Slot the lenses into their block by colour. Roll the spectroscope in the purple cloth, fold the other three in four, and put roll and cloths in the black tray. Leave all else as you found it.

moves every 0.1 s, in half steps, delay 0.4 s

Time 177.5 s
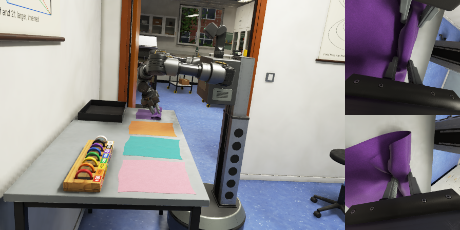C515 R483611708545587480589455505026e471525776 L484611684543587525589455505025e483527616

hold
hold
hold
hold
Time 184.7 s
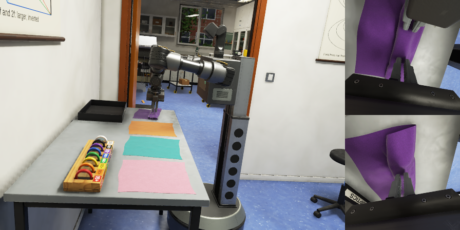C515 R480606706501597477600500502009e472516779 L481606686500597522600500502007e485517613

R494514499 L494514499
R487504499 L487506499
R485500500 L484500497
R483500499 L483500499
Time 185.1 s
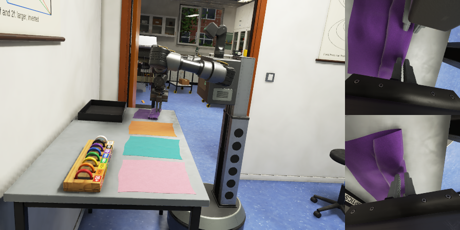C515 R486607707499597478600501501011e472517777 L486607686499597522600500500007e485518614

R481500498500502500503 L483500499
R483500499500500500503 L483500499
R483500499500500500503 L483500499
R483500499500500500496 L483500499
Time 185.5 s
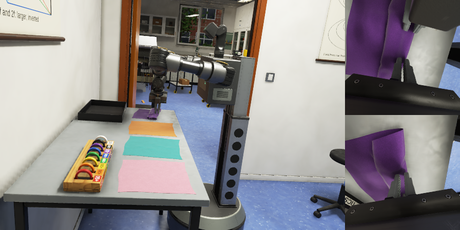C515 R484609706500597478600501501011e472519777 L484609686500597522600500500007e484520613

R483500499 L483500499
R485500500e501492503 L483500499
R491500501
R496500498
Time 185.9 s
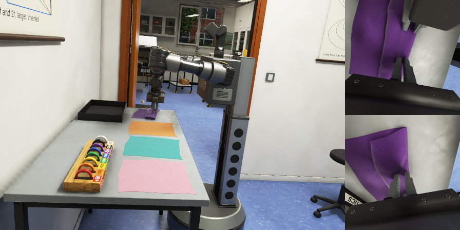C515 R480609706500597478600500500014e472519778 L480609686500597522600500500007e484520613

L500500500
R500500500500500500503
R500500500500500500503 L498500499
R494500499500502500503 L494498499
